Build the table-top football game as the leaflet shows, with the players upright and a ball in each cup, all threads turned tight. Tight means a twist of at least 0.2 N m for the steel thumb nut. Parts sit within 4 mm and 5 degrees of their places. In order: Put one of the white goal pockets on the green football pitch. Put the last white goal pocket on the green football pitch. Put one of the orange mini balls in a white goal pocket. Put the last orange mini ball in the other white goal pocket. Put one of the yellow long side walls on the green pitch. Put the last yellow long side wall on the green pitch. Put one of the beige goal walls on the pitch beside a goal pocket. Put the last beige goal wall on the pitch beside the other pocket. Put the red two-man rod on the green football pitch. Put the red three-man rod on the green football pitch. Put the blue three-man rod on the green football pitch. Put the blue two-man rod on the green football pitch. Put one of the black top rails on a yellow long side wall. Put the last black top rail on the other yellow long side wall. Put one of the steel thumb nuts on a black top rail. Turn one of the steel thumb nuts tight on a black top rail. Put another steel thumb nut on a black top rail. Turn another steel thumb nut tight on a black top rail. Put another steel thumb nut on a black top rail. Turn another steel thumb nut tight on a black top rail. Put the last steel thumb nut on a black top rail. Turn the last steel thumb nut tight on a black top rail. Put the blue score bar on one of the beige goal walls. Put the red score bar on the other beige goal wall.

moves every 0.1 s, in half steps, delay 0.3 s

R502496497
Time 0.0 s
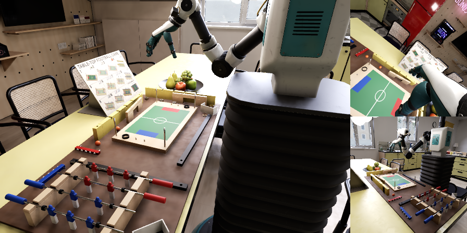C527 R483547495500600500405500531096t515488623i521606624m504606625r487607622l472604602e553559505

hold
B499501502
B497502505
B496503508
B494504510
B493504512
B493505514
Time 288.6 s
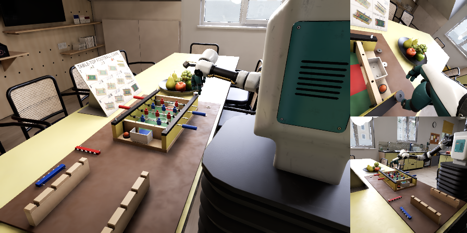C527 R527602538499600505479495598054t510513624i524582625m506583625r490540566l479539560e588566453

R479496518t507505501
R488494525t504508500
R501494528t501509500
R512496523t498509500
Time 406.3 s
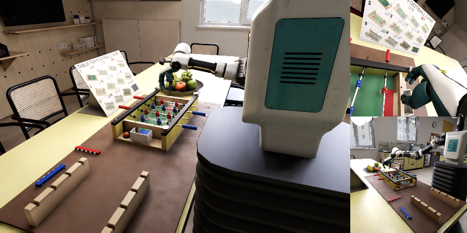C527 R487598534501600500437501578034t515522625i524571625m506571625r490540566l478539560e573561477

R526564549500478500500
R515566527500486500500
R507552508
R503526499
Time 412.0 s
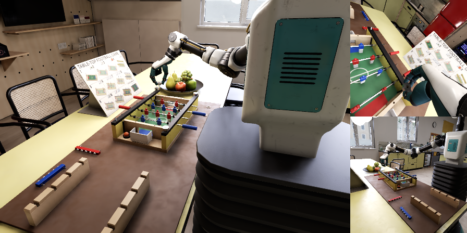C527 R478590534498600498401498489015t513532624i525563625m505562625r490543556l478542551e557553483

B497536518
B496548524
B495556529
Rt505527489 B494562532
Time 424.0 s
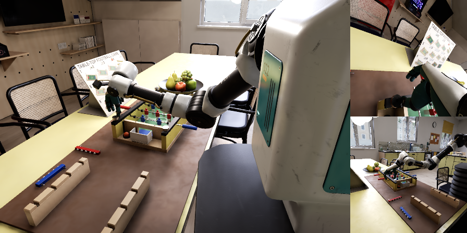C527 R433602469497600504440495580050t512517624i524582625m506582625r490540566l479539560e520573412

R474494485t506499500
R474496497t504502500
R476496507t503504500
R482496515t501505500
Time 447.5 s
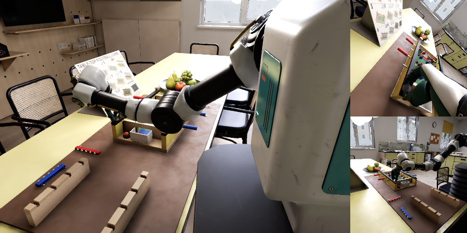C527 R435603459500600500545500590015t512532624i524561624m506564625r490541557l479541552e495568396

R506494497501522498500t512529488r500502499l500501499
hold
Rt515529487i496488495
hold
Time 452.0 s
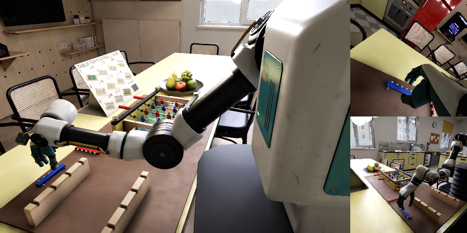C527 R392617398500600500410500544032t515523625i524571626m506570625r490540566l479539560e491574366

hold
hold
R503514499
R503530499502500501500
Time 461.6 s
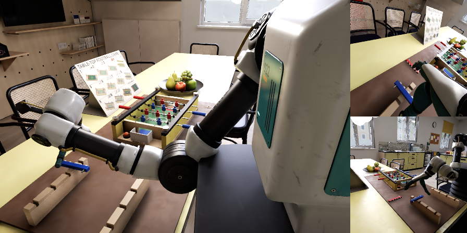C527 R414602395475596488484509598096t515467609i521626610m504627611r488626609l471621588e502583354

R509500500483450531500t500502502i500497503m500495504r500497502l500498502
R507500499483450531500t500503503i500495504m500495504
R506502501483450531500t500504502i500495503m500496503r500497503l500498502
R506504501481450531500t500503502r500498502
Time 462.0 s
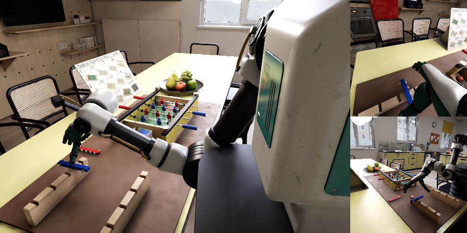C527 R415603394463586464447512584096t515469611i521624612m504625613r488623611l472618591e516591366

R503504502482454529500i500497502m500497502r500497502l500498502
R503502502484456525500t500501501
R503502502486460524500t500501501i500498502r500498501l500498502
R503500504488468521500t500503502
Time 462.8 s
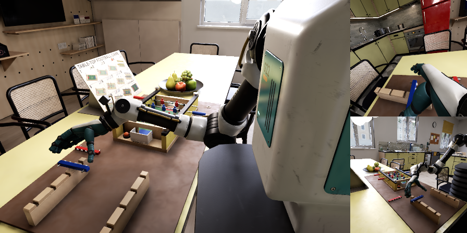C527 R417603393470561427406496535096t515475616i521617618m504617619r488617615l472614595e532585400

Rt501500501
Rt500500501
hold
Rt499500500
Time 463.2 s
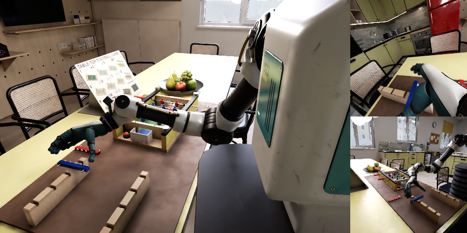C527 R417604393474556421404492526096t515478617i521615618m504616620r488617615l472614596e531583403

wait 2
R501516498
R503532499502502501500
R504542497
R502536497
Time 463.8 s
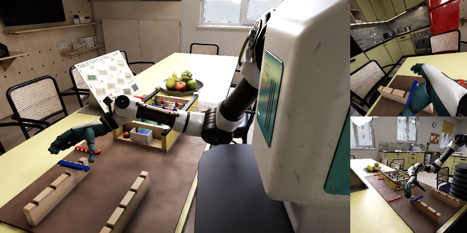C527 R417604393474556421404492526096t515478618i521615618m504616620r488617615l472614596e530583403

R500520496
R501506498
hold
hold
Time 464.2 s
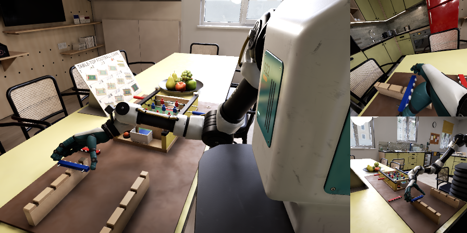C527 R417612393473556422404491527096t515478618i521615618m504616620r488617615l472614596e530585401

hold
R501494498
Rt500505503i500496503m500495503r500495503l500495504
hold
R501494498t500506503i500495503m500495503r500495503
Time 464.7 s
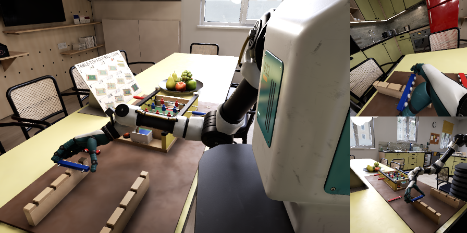C527 R417613393473556422404491527096t515478618i521615618m504616620r488617615l472614596e530585400

Rt500506503i500494504m500495503r500496503l500496503
Rt500506502i500497501m500499500r500496503
Rt501503501i500497502m500497501
Rt500504501i500499500r500494501l501496502
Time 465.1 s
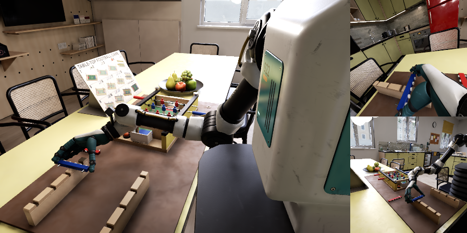C527 R417612393473556422404491527096t515482621i521611621m504611623r488612618l472609599e530585400

Rt500507502i500496501m500495501
hold
Rr499498500l500499501
Rt499504501
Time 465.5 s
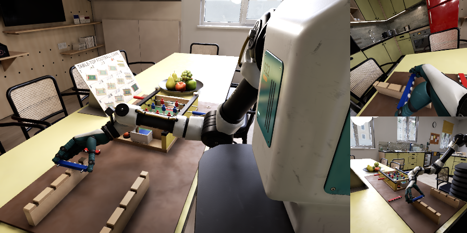C527 R417612393473556422404491527096t515486622i521608623m504610624r488607621l472605602e530585400

R502486497t499503501i500505498r500499500
R502474497t499502501m501496501
R501466498t499502501i500506498
R501468498t500502501
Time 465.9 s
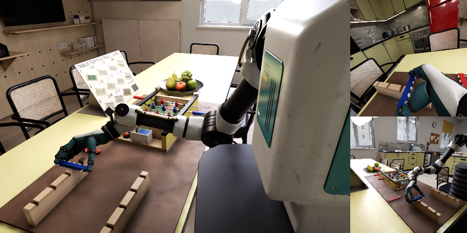C527 R417612393473556422404491527096t515488623i521600626m504611624r487603621l472602603e530585400

R501478498t500502501m500496501
Ri501504498
Rt501502501
Rm500497501
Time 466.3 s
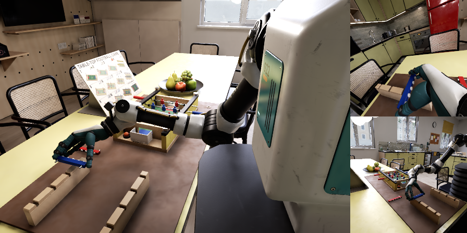C527 R417607393473556422404491527096t514486622i521603625m504611624r488603621l472602604e531584402

hold
R509494505505500498500t500502501
R521490521515500494500
R537486541529500489500
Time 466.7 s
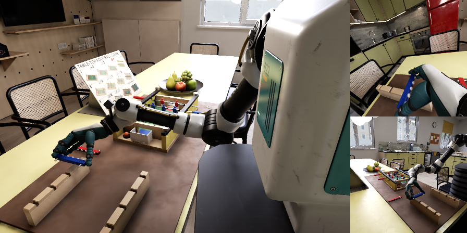C527 R417606393473556422404491527096t515485622i521603625m504610624r488603621l472602604e531584402

R552482559544502483500
R562480569552502481500
R565478573555502480500
R565478573555502480500
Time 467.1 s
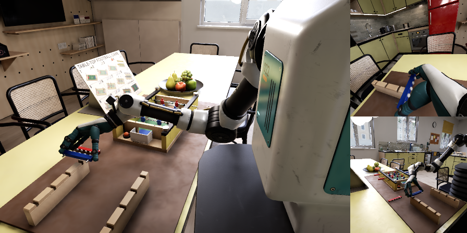C527 R422605400476568431404493526096t515485622i521603625m504610624r488603621l472602604e534583405

R563480572555502480500
R563482572556502478500
R564484574556500478500t499503501
R565484573556500478500
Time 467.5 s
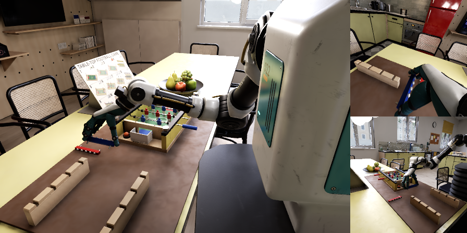C527 R435603416486591462404496526096t515485622i521603625m504610624r488603621l472602604e543577415

R565486573556502478500
R563486572556502478500
R563486572555502480500
R561492571555502480500
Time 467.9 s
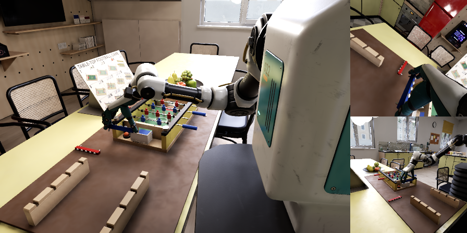C527 R449600433500600500404500527096t515486622i521603625m504610624r488603621l472602604e550569423

R559504567552502481500
R544520549538502485500
R523534524521500491500
R504532505
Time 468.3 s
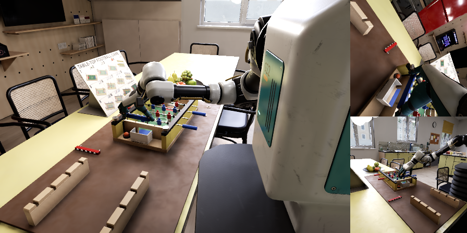C527 R462598450514592537404503529096t515486622i521603625m504610624r488603621l472602604e557563427

R499516497
hold
R499498497
hold
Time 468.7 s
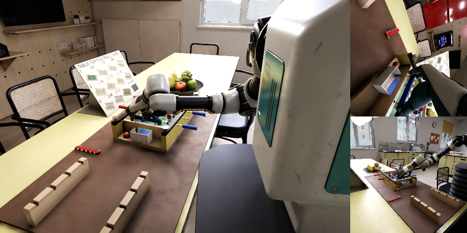C527 R466604455519585549405504530096t515486622i521603625m504610624r488603621l472602604e560569422

hold
R499498497503500499500
R499500497505498498500
hold
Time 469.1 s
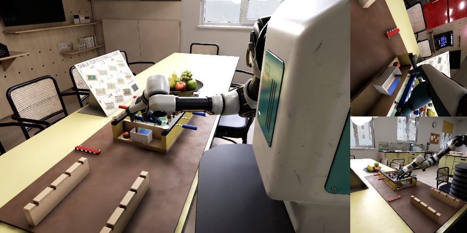C527 R466604455519585549405504530096t515486622i521603625m504610624r488603621l472602604e560570421

hold
hold
R500498500503500499500
hold
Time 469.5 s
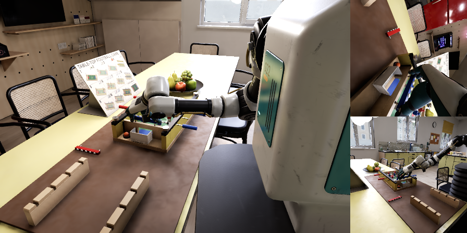C527 R466605455519584551404504529096t515486622i521603625m504610624r488603621l472602604e560571420

hold
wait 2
R499496497
hold
hold
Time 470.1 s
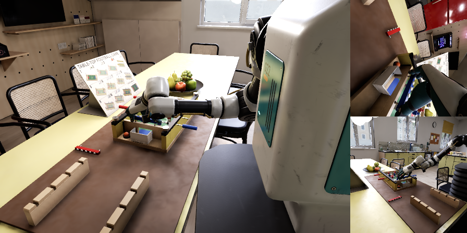C527 R466605456519583552404504529096t515486622i521603625m504610624r488603621l472602604e559572419

R499504497
R499510497
R499514497503500499500
R497512496
R499508497
hold
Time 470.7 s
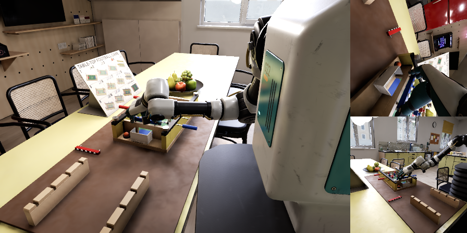C527 R466606455519583552404504529096t515486622i521603625m504610624r488603621l472602604e559573418

hold
hold
hold
Rt500501500i500502499m500498500
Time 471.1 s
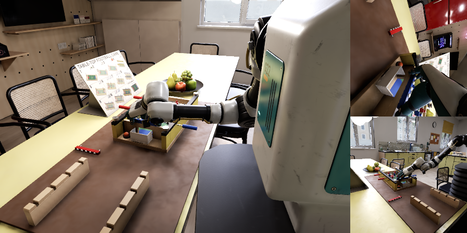C527 R466608455520582553404504529096t514486622i521603625m504611624r488603621l472602604e559575415

Rt501500500i500501500m500500501
Rt500498499i500503499m500502499r500502500l500502499
Rt499496497i500506497m500505497r500505500l500503498
Rt499491495i500513493m500507494r500513495l500511492
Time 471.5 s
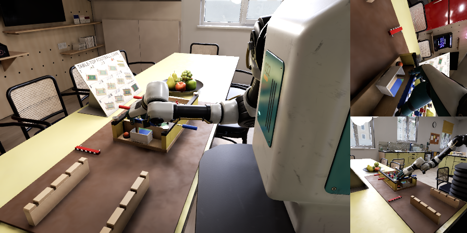C527 R466608455519582553404504529096t514485622i521602625m504611624r488603621l472602604e559575415

Rt498493496i500511494m500505496
Rt501495498m500502498r500508495
R499496497t501499500l499506496
Rl499504497
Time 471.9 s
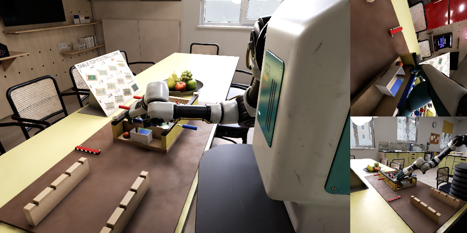C527 R466608455520582553404504529096t514479618i521612621m504616620r488612619l473607601e559575415

Rt499501500
Rm500499501
Rt501501500
Rm500499500
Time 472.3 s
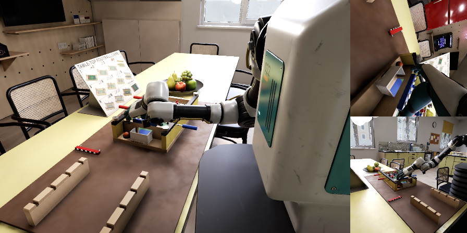C527 R466608455520582553404504529096t514477618i521616618m504617619r488617616l472613596e559575415

hold
R499488497
R499470497
R500456500
R501454498
R501464498
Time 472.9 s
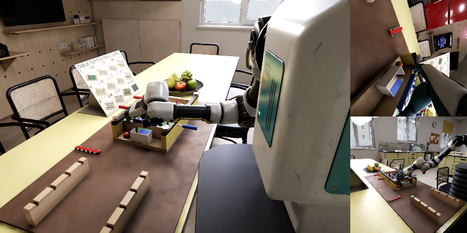C527 R466608455520582553404504529096t515478618i521616618m504616619r488617615l472613596e559575416

R499480497
hold
hold
hold
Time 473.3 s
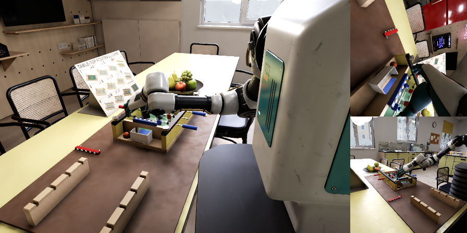C527 R466600455519582553404504529096t515478618i521616618m504616619r488617615l472613596e559569422

R495482504499510506500
R491464511498520512500
R484442521498530520500
R480430528497538526500
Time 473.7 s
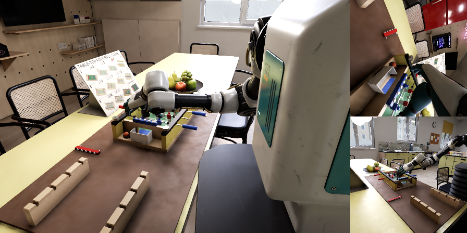C527 R466599455520583553404504529096t515478618i521616618m504616619r488617615l472613596e559569422

R478422531496544528500
R480424528496544528500
R483438523499536522500
R488456514500524516500
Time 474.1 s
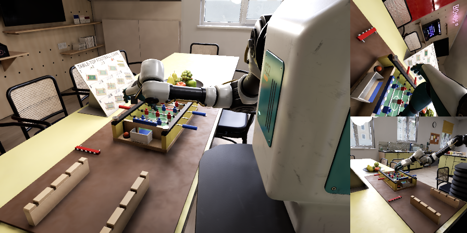C527 R463588460518587546414491550096t515478618i521616618m504616619r488617615l472613596e554567424

R494476506500512509500
hold
hold
R501496498
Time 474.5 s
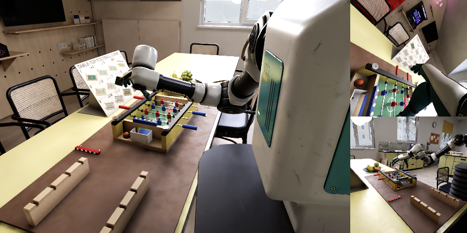C527 R459577465515590541430481568096t515478618i521616618m504616619r488617615l472613596e545568424

hold
R499502497
R499516497501500498500e503514504
R501534498e504528509
R501552498e507536513
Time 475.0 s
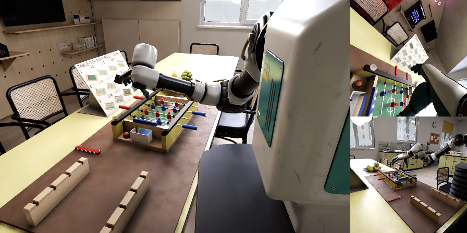C527 R460577465515590541430480569096t515478618i521616618m504616619r488617615l472613596e544567424

R498552499e508534514
R499546497500500500500e507530516
R500542496e509524521
R499528497e510510531
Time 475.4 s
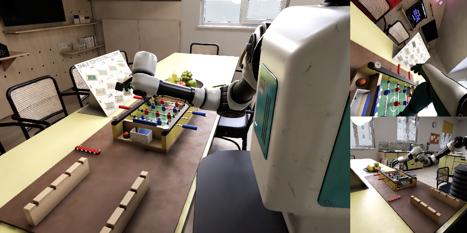C527 R460584465516590541430481569096t515478618i521616618m504616619r488617615l472613596e545573425

R501512498e510494531
hold
hold
hold
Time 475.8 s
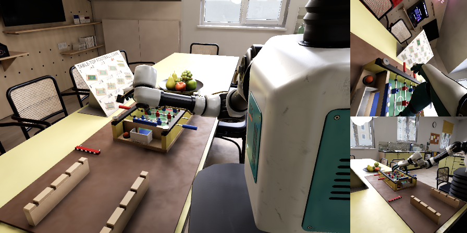C527 R460593465516590541430481569096t515478618i521616618m504616619r488617615l472613596e546579428

hold
hold
hold
Rt500501500i500498501r500497501
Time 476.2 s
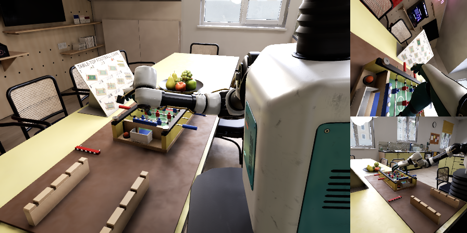C527 R460594465516590541430481569096t515478618i521616618m504616619r488617615l472613596e547578430

Rt500504502i501495503m501497502r500477504l500490506
Rt500508504i502492505m502493504r501439490l503459511
Rt500509505i502492505m502491505r502432464l506432490
Rt500507504m502493504r502454449l506440460
Rt500503501r501484463l502470456
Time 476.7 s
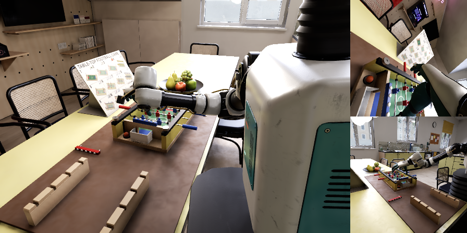C527 R460594465516590541430481569096t515479618i521614620m504615620r488610618l472611597e547578430

Rt500501500r501497487l502495476
Rr501499495l501501492
Rr500500498
Rr500500498
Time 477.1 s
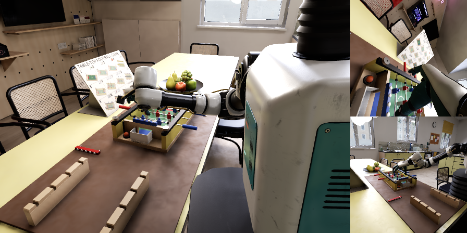C527 R460594465516590541430481569096t515488623i523605625m506607625r490541571l478538568e547578430

Rr500500499l501500499
hold
R494496494500506504500t500503501i500498500m500496500
R478498486496514507500
R463500475492524510500t500510501i500496500m500495500
R447502464491536511500t500508501i501499499m500495500
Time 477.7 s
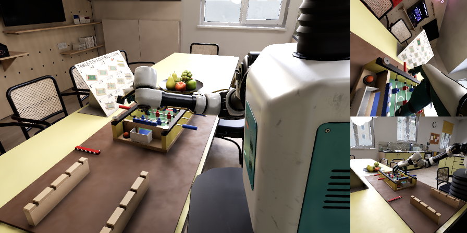C527 R460594465516590541430481569096t515488623i523605625m507606625r490540566l479539560e547578430

R437504456490544515500i501501499m500495500
R426506448486550517500t500506500i501496498m500488500
R421504445485556519500
R416504442484560521500t500512500m500488500
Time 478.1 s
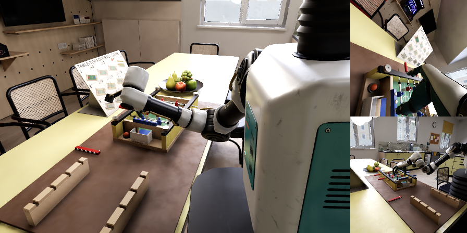C527 R453594461516593534443480580086t515497624i523596627m506600625r490540566l479539560e529593415

R414506441484560521500t500506500i500492499m500495500
R417514443484560521500t500512500i500488500m500489500
R419530444484560521500t500504500i500488500m500495500
R431552451488552518500t500511500i500488500m500489500
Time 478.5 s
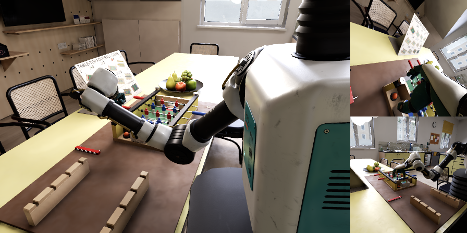C527 R437596449513598518481485597070t515504624i524592625m506588625r490540566l479539560e500594394

R448576462490540515500t500509500i500495500m500495500
R468584475492526510500t500509500i500495500m500495500
R486572488t500503500i500495500m500496500
R497546494499504502500t500499500i500499500m500499500
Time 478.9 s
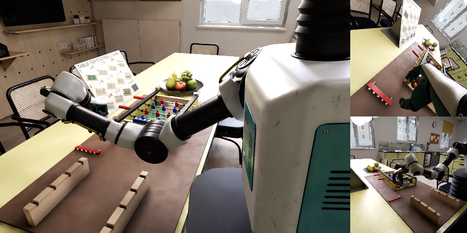C527 R420603438504600503522496597049t515514624i524578625m506578625r490540566l479539560e482583383

Rt500503499i500498499m500497499r500500499l500500499
Rt500502500i500499500m500498500
R503496499t500504500i500497500m500498500
Rt500506499i499496500m500497499r500500497l500500498
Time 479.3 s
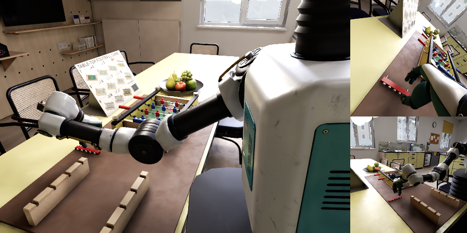C527 R415618434500600500534500594035t515521624i524572625m506572625r490540566l479539560e480582380

Rt500499500i500499500m500500501r500500501l500500501
Rt500498500i500501500m500501500l500500501
hold
hold
